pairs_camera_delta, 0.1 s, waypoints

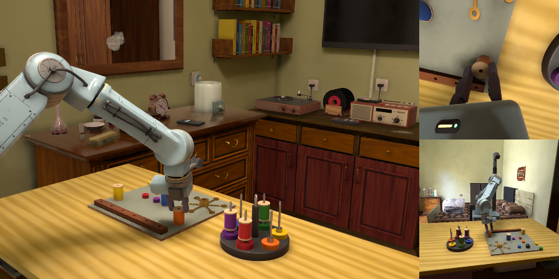R -68 180 1194, 9 84 54, 96 7 -28, 29. Base. Camera 527, 1 -97 -25

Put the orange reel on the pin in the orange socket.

position x=+0 y=-11 z=-3 rotation rx=+0.2 ry=-0.1 rz=-0.5 grip=-3 | base forward=+0 left=+0 turn_left=+0.0
